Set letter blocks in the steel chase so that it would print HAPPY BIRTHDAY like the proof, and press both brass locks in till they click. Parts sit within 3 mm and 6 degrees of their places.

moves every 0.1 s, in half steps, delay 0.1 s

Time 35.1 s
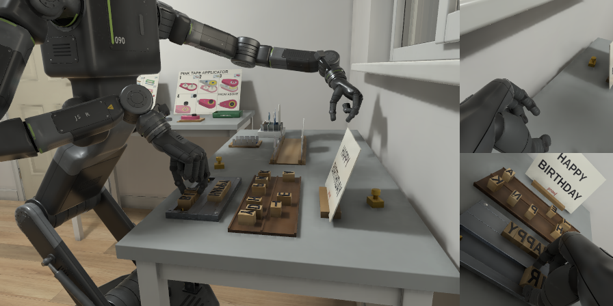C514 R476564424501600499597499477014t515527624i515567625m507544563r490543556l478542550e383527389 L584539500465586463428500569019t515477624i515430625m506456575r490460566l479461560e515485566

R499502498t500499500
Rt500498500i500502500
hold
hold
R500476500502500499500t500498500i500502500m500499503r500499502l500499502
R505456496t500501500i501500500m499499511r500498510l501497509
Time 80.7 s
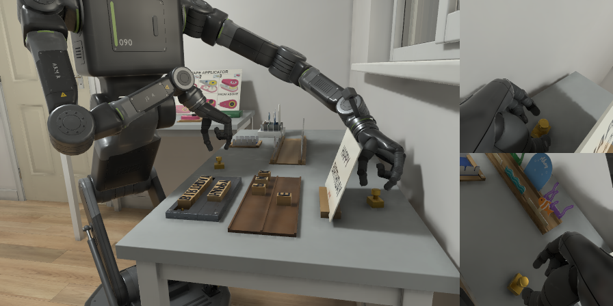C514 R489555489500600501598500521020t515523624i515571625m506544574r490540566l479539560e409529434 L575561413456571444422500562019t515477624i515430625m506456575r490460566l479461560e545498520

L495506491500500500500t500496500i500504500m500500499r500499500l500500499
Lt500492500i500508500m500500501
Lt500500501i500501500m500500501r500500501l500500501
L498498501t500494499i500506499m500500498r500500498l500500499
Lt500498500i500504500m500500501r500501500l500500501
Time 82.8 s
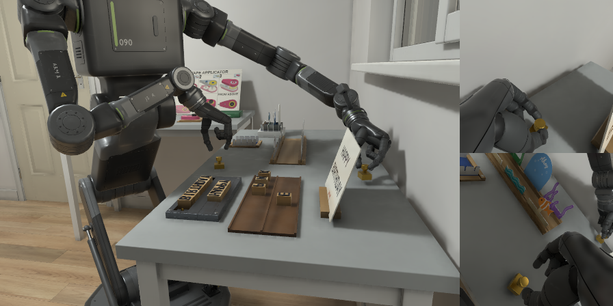C514 R489555489500600501598500521020t515523624i515571625m506544574r490540566l479539560e409529434 L581560447455571446423500564005t515467624i516439625m507456563r490459557l479459552e546496547

L442496550500544500500
L427498533500552500500r499498499
L430502524500548500500
L450512514501532502500
L474522504501516502500t501495499i501505499
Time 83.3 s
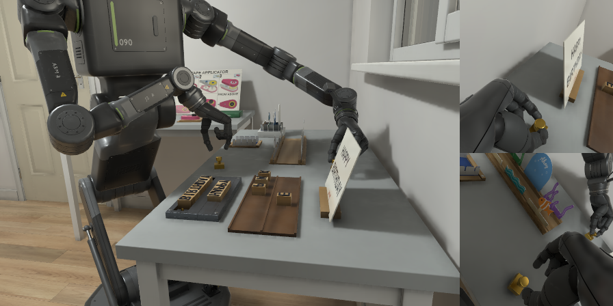C514 R489555489500600501598500521020t515523624i515571625m506544574r490540566l479539560e408529434 L566560459439571465451500587006t515467624i516439625m507455562r490457556l478458550e544496555

L492516500500506500500t500498500i500502500
L497506499t500501500i500499500r500501500
Lt500501500
Lt500502500i500498500
Lt500502500i500498500
Lt500505500i500495500m500500502r500500501l500501501
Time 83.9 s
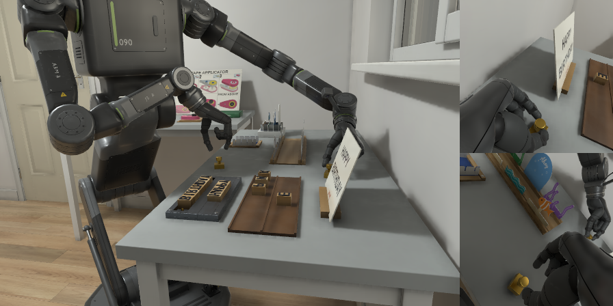C514 R489555490500600501598500521020t515523624i515571625m506544574r490540566l479539560e409529434 L564563459437571468455500589009t515470624i516437625m507455562r490458556l478458550e544499553

Lt500505500r500500504l501503503
Li499496500m500502507r500501504l500501504
Lm500502508r500502506l500501503
L497496499t501502500i500498500m499501507r500500504l501501505
L497484499507500489500t500502500m499500502r500499503l501501504
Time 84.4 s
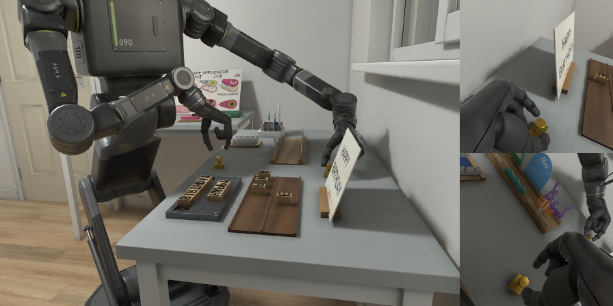C514 R489555490500600501598500521020t515523624i515571625m506544574r490540566l479539560e409529434 L564563459437571468455500589016t515475624i515431625m507457570r490460562l478460555e544499553

L496474499513500475500i500499500m500500502r500500502l501500504
L493472498518498465500m500499502r500501503l500500502
L491478497523494459500r500501501
L492484494521492460500r500501501e525434505
L492488494518494465500e520448496
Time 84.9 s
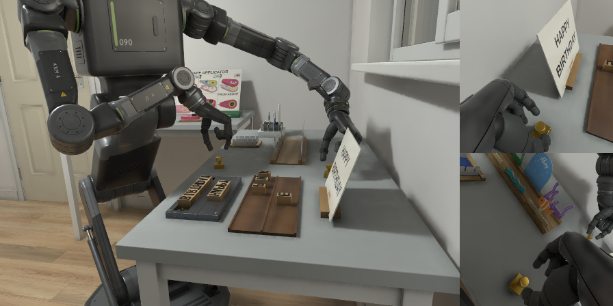C514 R489555490500600501598500521020t515523624i515571625m506544574r490540566l479539560e409529434 L564559459459589479452499588019t515476624i515429625m506457573r490460565l479461559e547488558

L492490496518494469500m500500501r500500501
L492492496521492466500
L492494496522492464500
L494492494519492467500
L496494495516492472500
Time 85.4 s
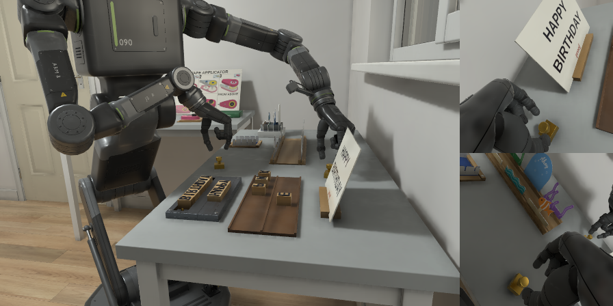C514 R489555490500600501598500521020t515523624i515571625m506544574r490540566l479539560e409529434 L563558459489599494447499585019t515476624i515429625m506457574r490460566l479461560e550481556

L497494497511496482500
L499496498506498492500
hold
hold
hold
hold
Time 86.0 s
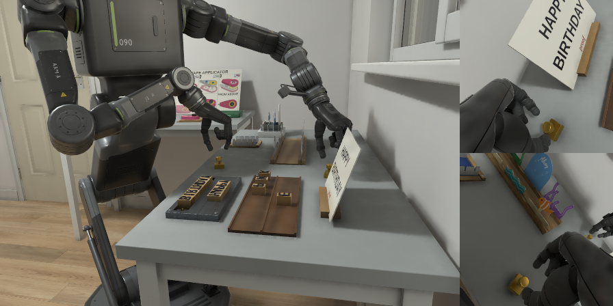C514 R489555490500600501598500521020t515523624i515571625m506544574r490540566l479539560e409529434 L564557459499600500444500583019t515476624i515429625m506457574r490460566l479461560e550483554

hold
L497500499
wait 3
R499516498 L497510499
R499532498497500499500t500502500i500498500 L498522501499500498500t500498500i500502500
R497538499 L498526501t500499500
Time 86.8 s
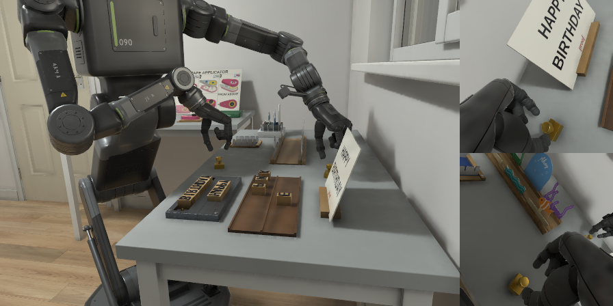C514 R489556489500600501598500521020t515523624i515571625m506544574r490540566l479539560e408530434 L563558458499600500444500583019t515476624i515429625m506457574r490460566l479461560e550484553

R497530499t500506499i500494499m500500498r500501498l500501498 L498520501t501494499i501506499m500500498r500500498l500499498
R499520498t500503500i500496500m500500501r500501500l501500500 L497512499t500497500i500504500m500499500r500500499l501500500
R500508500t500508500i500492500m500500501 Lt500492501i500508501m500500501r500500501
Rt500507501i500497501r500500501l500500501 Lt500500501i500501500m500500501r500500501l500500501
Rt500503500i500495500 Lt501493499i501507498m500500498r500500498l500500499
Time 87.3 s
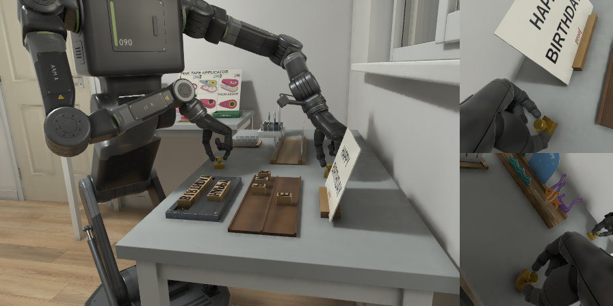C514 R489563489500600499598500521010t515529624i515564625m507544574r490541566l479539559e406531435 L563563459500600500444500583010t515471624i515435626m506456574r490460566l479461559e549486553

Rt500500499i500498499 Lt500497500i500504500m500499500r500499500l500500501
Rt500504498i501494498m500500498r500500498l500500498 Lt500498499i500501500m500500501r500500501l500500501
Rt501507498i501492498m500500497r500500497l501500497 Lt500495498i500505498m500500499r500500499l500500499
Ri501494498m500500497 Lt500493497i501507497m500500497r500500497l501500497
Rt501508498i501494498m500500497r500500497l501501497 Lt500493498
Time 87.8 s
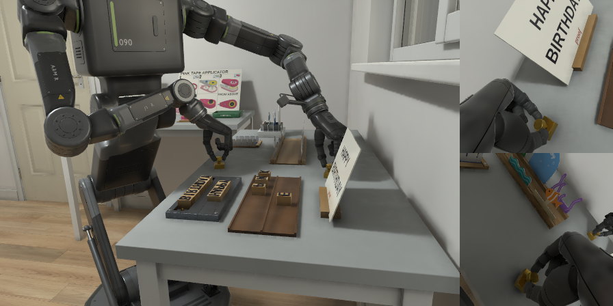C514 R489563489500600499598500521006t515532624i516560625m507544573r490541564l479539558e406531435 L563563459500600500444500583006t515468624i516439625m506456574r490460566l479461560e549486553

R497494499i501493498m500500497r500500497 L500494500m500500497r500500497l501499497
R497476499m500500497r500500497l500500498 L498476501m500500497r500500497
R498456494m500500497r500500497l500500498 L496454499500502500500m500500497l500500498
R494440475500502500500 L476436497500512500500m500500497r500500497l500500498
R488440447500504500500m500500497r500501497l500501498 L451430497500524500500
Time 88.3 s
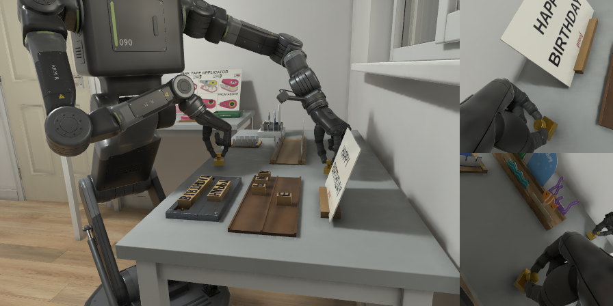C514 R489559489500600500598500521005t515532624i516560625m507544568r490540560l479540554e407530434 L563559459500600500444500583005t515468624i516440625m507456569r490460561l479460555e550484554

R481460418500506500500e474476443 L422442497500536500500m500500497r500499497l500499498
R477482398500508500500m500500497l500501498 L401460498500546500500
R474494389500508500500r499501498 L392472496500552500500m500500497l500499498
R474496389500508500500 L390474497500554500500r500499499e505488494
R476496390500508500500m500501499r499501499 L390478497501554502500
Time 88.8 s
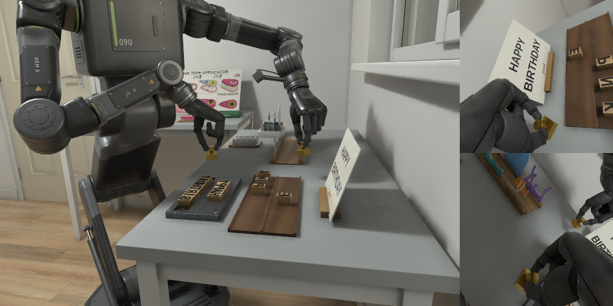C514 R484551468500600500599500516006t515532624i516560625m507544564r490542557l479541551e398524421 L543546458501600500475501597005t515468624i516440625m507456565r490459557l479459552e551479557

R477496392500508500500 L390484497501554502500
R476494390500508500500 L390494497501554502500m500499499r499499499l500499499
R475494388500508500500 L388502497502554499500
R475496388500510500500 L387510495500554500500
R476496390500510500500 L388516497501552502500
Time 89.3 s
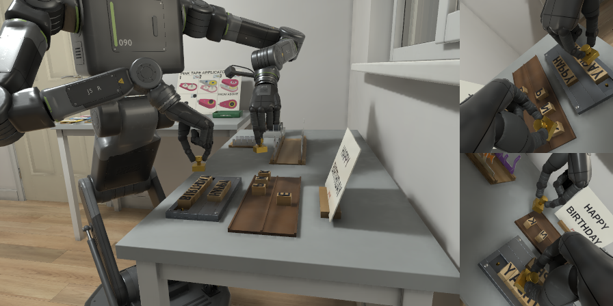C514 R478550439500600500600500508006t515532624i516560625m507545563r490542556l478541551e382516409 L514544458501600500524500597006t515468624i516439625m507455563r490458556l478458551e552481551

R476496390500508500500 L390520497501552502500
R475498395499508498500 L393522498500552500500e494530428
R479512412498506494500 L413532496500542494500e491532432
R482530435496506489500 L436544495498530488500e484536442
R488540468496504487500 L463548495498516486500e484536463
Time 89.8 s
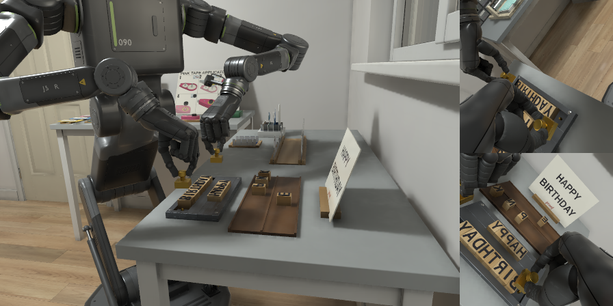C514 R473550412502600499600498501006t515532624i516560625m507545563r490542556l478541551e370507403 L487550457502600500565499576006t515468624i516439625m507455563r490457556l478458551e551489534

R496536493496502487500 L484540495496506489500
R500524506 L497522499498500492500
L500504500
hold
L500498500
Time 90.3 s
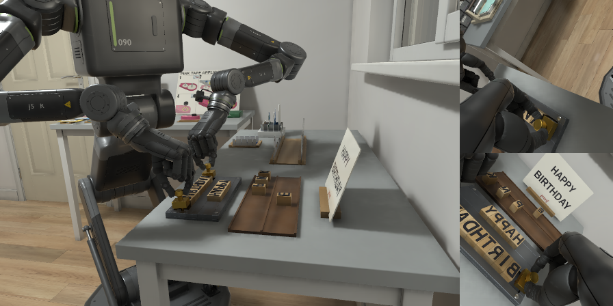C514 R471558407510599497599490499006t515532624i516560625m507545563r490542556l478541551e365509406 L482558455511599498570494572006t515468624i516439625m507455563r490457556l478458551e548495528

hold
hold
R501498504 L501498502
L501498504
hold
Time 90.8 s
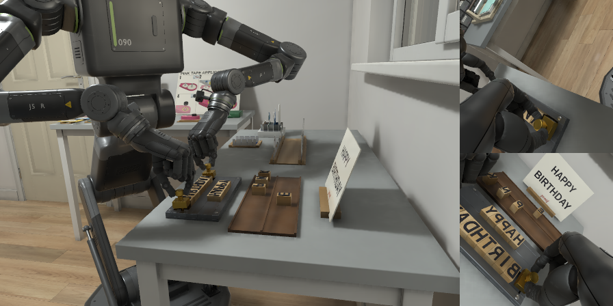C514 R472558408510599497599490499006t515532624i516560625m507545563r490542556l478541551e365509406 L483559455511599498569494572006t515468624i516439625m507455563r490457556l478458551e548495529

L501498502
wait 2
R501500502501504497500 L496500495
R500504506502506499500 L495504491500502500500
R500506506502506499500 L495504491
R499504504500502500500 L497504497
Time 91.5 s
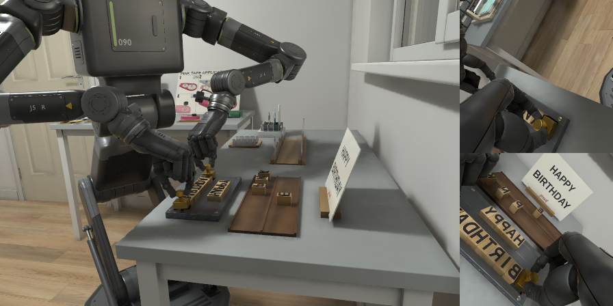C514 R472559408510599498599489497006t515532624i516560625m507545563r490542556l478541551e365510407 L482559455511599498570494571006t515468624i516439625m507455563r490457556l478458551e547495528

R497502503501500502500 L496502499499500503500
R497500503502500506500 L496500501500500506500
R502500499502500512500 L503500501504500513500
R508500498503500518500 L508500500505500517500
R508502498502500514500 L508502500502500514500
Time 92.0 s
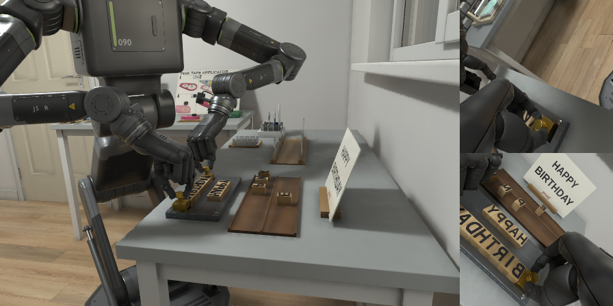C514 R471560409506600499600494496006t515532624i516560625m507545563r490542556l478541551e366510407 L482560454506600499570497571006t515468624i516439625m507455563r490457556l478458551e547495528

R504504501t501506499i501495499 L506504500t501495499i501505499
R500506500t500502500i500498500 L501506502t500498500i500502500
R498504501t500499500i500501500 L498504501t500501500i500499500
Rt500498500 Lt500501500
Ri500502499 Lt500502500i500498500
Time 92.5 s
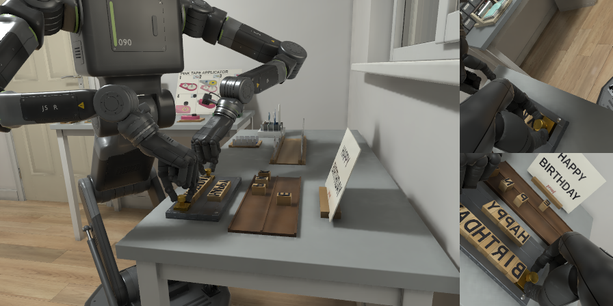C514 R472561408500600500600500496007t515531624i515561626m507545563r490542556l478541551e370511406 L483562454499600500570501571007t515469624i516439625m507455563r490457556l478458551e548495529

Rt500498500i500502500 Li500498500
Rt500498500i500503500
R501496502i500503500m500500502r500499502l500499502 L499496503
R499482503t500499500m500498504r500499504l500499503 L501484502
R497470503t500499500m499499507 L503470503t500501500i500499500m500501503r500501502l500501502
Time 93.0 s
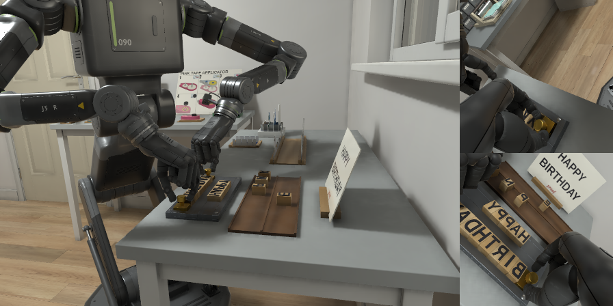C514 R472561409500600500600500496012t515528624i516565625m507545563r490542557l478541552e370511406 L483561454499600500570501571010t515470624i516437625m507455563r490457556l478458551e548494529

R486474502i499501500m499500504r500499506l501499505 L509472510t500502500i499498500m500502507r500501504l500501503
R476486503t500499500m500500502 L514486519t500502500i499498500m500502507r501503505l501502506
R473498502m500500502r500500505l501499504 L517498520i499498500m500500506r500501506l501501503
R478506503r500500502l500500502 L514506517t500501500m499499505
R487514500m500500502r500500502 L509514510m499500502r500499503l500500502
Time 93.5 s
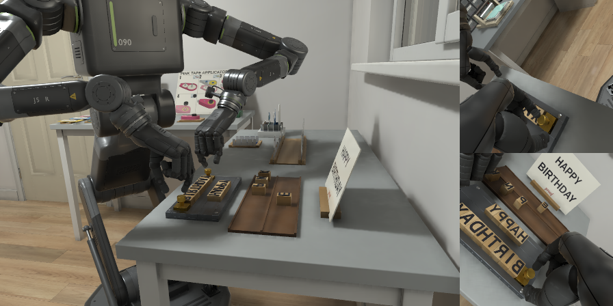C514 R469557409500600500600500496013t515527624i515567625m506544570r490540564l479539558e366508405 L485557457499600499570501571012t515472624i515434625m507457570r490460562l478460556e550491533

R496518499m500500502l500500501 L503520503m500500502r500500502
R497518499m500500502 L501520502i500500501r500500502
R497522499i500501501m500500502 L503522503l500500502
R497524499i500502501m500500502 L505522503i500497502
R496520499 Li500496502
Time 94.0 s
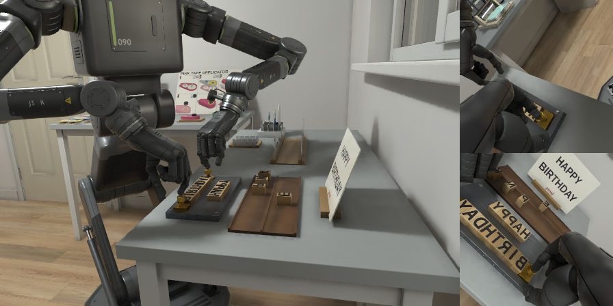C514 R467559409502600499600498496012t515527624i515565625m506543573r490540566l478539560e365509406 L486559458499600498570503571011t515473624i515436624m507457573r490460566l478460558e550491534

R494508500 L504510505i499495502l501501501
R496494499i500504501 L504496505i499494502
R508488500i500502501 L496490495i499494501
R521486500 L485488486
R525494500i500499500e527500492 L480496483i500501499
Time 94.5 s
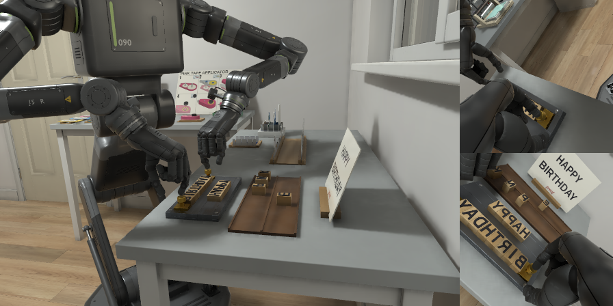C514 R468558409501600500600499496014t515527624i515568626m506543574r490540566l478539560e365509406 L486558458499600499570501571014t515473624i515431626m507457574r490460566l479461560e550491534

R523506499 L482506483
R515520500 L490518488i500502499
R506526500 L497524497i500501500
R500520500 L499518503
hold
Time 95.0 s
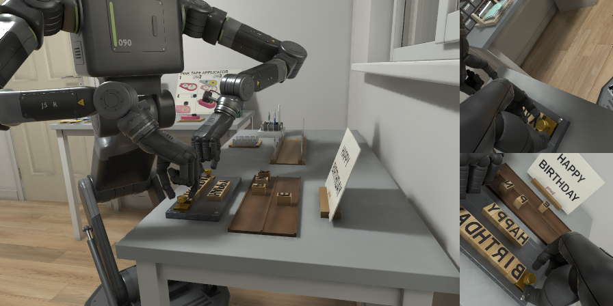C514 R472561409500600500600500496014t515527624i515568626m506543574r490540566l478539560e370510405 L483561454499600500570500571013t515473624i515433625m507457574r490460566l479461560e548495529

hold
Rt500502500i500496500 Lt500499500i500503500
Rt500504500i500494500 L500500500t500497500i500505500
Ri500494500 Lt500497500i500505500
Rt500504500i500495499 Lt500497500i500505500
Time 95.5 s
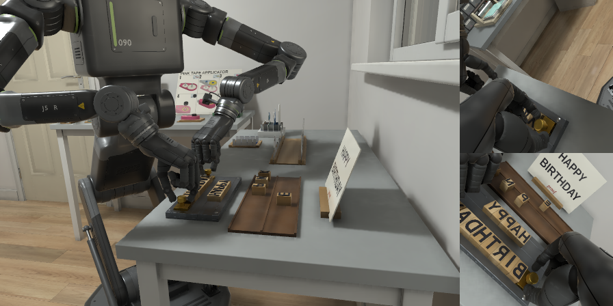C514 R472562409500600500600500496010t515529624i515564626m506543574r490540566l478539560e370510406 L483561454499600500570501571011t515472624i515436625m507457574r490460566l479461560e548495530

Rt500503500i500497500 Lt500497500
Rt500499500 Lt500497501i500501500
Rt500503499i501494498r500500499l501500499 Lt500497501
Rt501508498i502490497m500500497r500500497l501500497 Lt500498499i501506498l500500499
Rt501511497i502488496 Lt501494497i502510497m500500498r500500497l500500498
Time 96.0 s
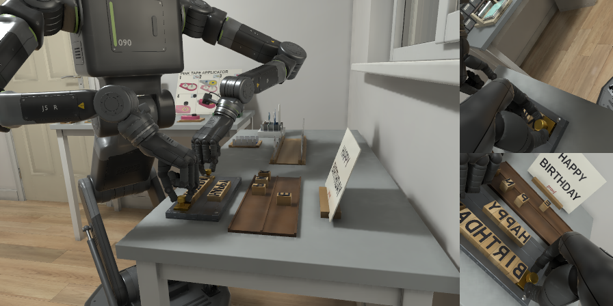C514 R472562409500600500600500496006t515531624i516560626m506543574r490540566l479539559e370510406 L483561454499600499570501571006t515468625i515438626m507457574r490460566l479461560e548495530

Rm500500497r500500497l501500497 Lt501492497i502512497m500500497l501500497
Rt501511497i502488496m500500497r500500497 Lt501491497i502512496m500500497r500500497
R499496503m500500497r500500497l501500498 L501496502m500500497r500500497l501499497e503492495
R499492503m500500497r500500497l500500498 L501494502m500500497r500500497
Rt501510497m500500497l500500498 L501492502m500500497r500500497l500500498
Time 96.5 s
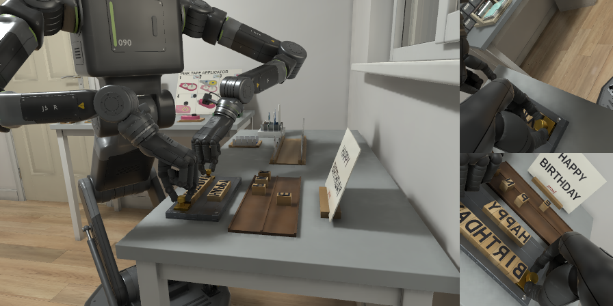C514 R472562409500600500600500496005t515532624i516560626m507544569r490540561l479539555e370510406 L483561454499600500570501571004t515467624i516440625m507456570r490460562l479460556e548494529

Rm500500497r500501497l500501498 Lm500500497r500500497l500500498
hold
Rm500500497r500501498l500501498 Lm500500497r500499498l500499498
Rt501508498i501491497m500500498 Lt501494498i501509497
R501492502t500503499i500497499m500500501r500500501l500500501 Lt500498499i500503499m500500501r499500500l500500501
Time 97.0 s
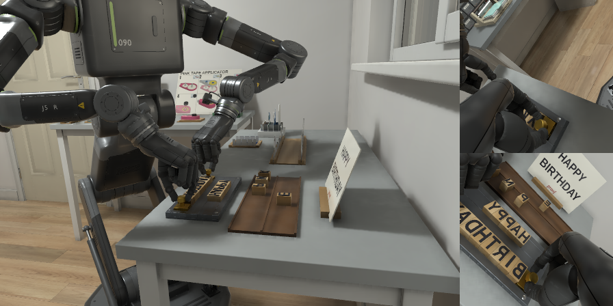C514 R472561409500600500600500496005t515532624i516560626m507544564r490541557l479540552e370510406 L483561454499600500570501571004t515467624i516440625m507456565r490459558l479460552e548494529

R501488502t500499500i500501500 L500490500t500501500i500499500r500501501
R498470501t500499500i500501500 L498476501t500501500i500499500
R494454495 L499460504t500502500i500499500
R480440477t500497500i499504500m500500502r500499502l500500501 L502444514t500505500i500495500m500500502r500500502l500500501
R465438456t500491500i499509500m500500505r500500503l501498503 L504436526t500504501i500496500m500499503r500500503l501501503
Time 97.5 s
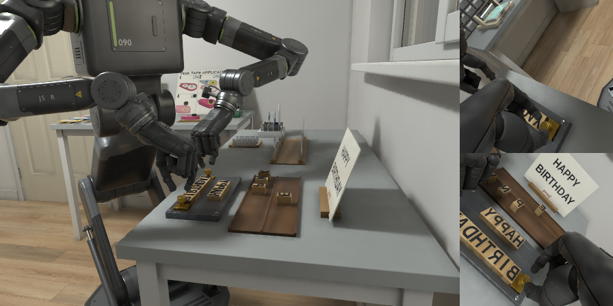C514 R472554408501600500600499496007t515531624i516561626m507544566r490541559l478540553e370508404 L483555455500600499570501571008t515469624i516438626m507456567r490460559l478460554e549492529

R454440439t500486500i499514500r500500504l501498503 L506438540t500508501i499492500m499499504r500500504l501502503
R449450436i500512500m499500505r500500504l501499503 L509444550t500512501i499489500r500499503l501501503
R459462448t500494500m499499503r500500503l500500502 L507460544502500499500t500509500m500500502r500499503l500500502
R472474465m500500503 L505472528m500500502r500500502
R488486481r500500502l500500501 L502486514t500502500i500498500r500500502l500500501
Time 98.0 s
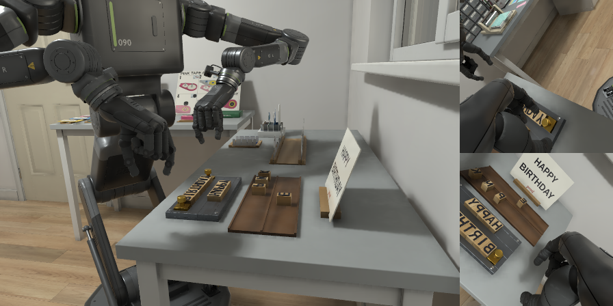C514 R461542394501600500600499496028t515517624i515577626m506543573r490540564l479538557e360497400 L485542465500600500570500571027t515482625i515424626m506456571r490459564l479461558e552484539

Rl500500501 Lm500501502l500500501
R500500500l500500501 Lm500501502l500500501
Rl500501501
hold
hold
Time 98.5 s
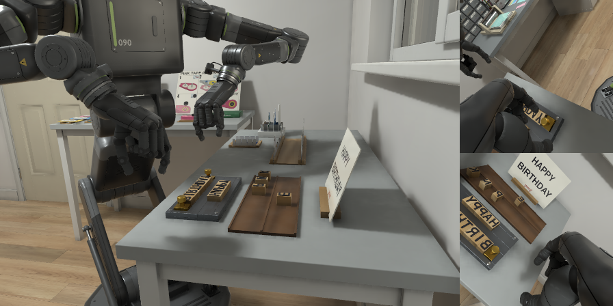C514 R460541392500600500600500496029t515517624i515577626m506544574r490540566l479539559e358496400 L485541466500600500570500571029t515484625i515423626m506457574r490460566l479461559e553482541

hold
hold
hold
hold
hold
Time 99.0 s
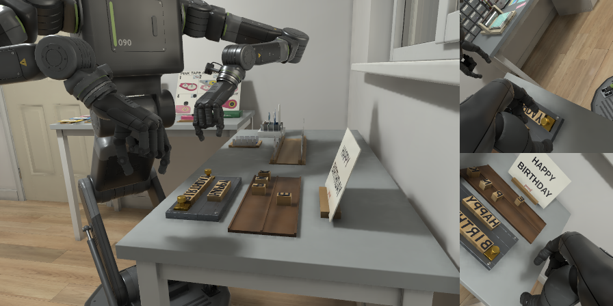C514 R460541392500600500600500496029t515517624i515577626m506544574r490540566l479539559e358496400 L485541466500600500570500571029t515484625i515423626m506457574r490460566l479461559e553482541

done
